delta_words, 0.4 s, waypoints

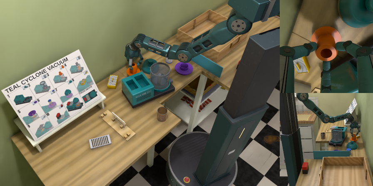R -46 1148 1248, 0 100 0, 71 0 -71, 45, tips 0 -31 152, 27 15 152, -26 15 152. Base. Camera 2096, 0 75 66, 100 0 0

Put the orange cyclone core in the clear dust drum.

R left 1 up 20 tipaway 0 close 16t500510496i487492495m513492495 B500500500
